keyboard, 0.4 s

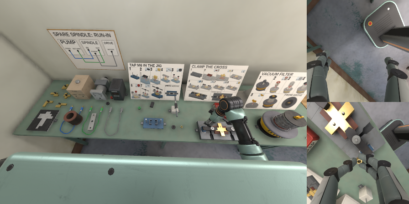R 367 650 255, 0 100 0, -65 0 -76, 2, tips 0 -10 146, 12 9 147, -12 9 147. L -328 777 -2, 0 100 0, 75 0 -67, 126, tips 0 75 145, 12 -74 147, -12 -74 147. Base. Camera 1609, 0 84 54, 100 0 0

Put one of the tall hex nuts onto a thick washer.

R> d31 r4 s22 q20 x2 L> d1
